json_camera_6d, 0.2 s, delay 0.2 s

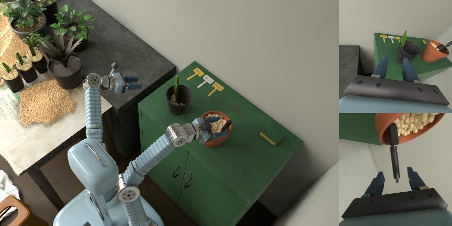R 219 58 1408, 86 -13 49, -36 -85 39, 64. L -156 -145 1586, 85 -4 52, 39 70 -60, 40. Camera 2332, 4 -55 -83
{"right": {"position": [0.219, 0.058, 1.408], "rotation": [-0.369, 0.511, 0.777, -0.356, -0.850, 0.390], "gripper": 0.064}, "left": {"position": [-0.156, -0.145, 1.586], "rotation": [0.339, -0.716, -0.611, 0.394, 0.697, -0.599], "gripper": 0.040}}

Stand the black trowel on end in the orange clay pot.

{"right": {"position": [0.161, 0.078, 1.399], "rotation": [-0.470, 0.693, 0.547, -0.608, -0.703, 0.368], "gripper": 0.064}, "left": {"position": [-0.156, -0.145, 1.586], "rotation": [0.340, -0.715, -0.611, 0.395, 0.698, -0.598], "gripper": 0.040}}
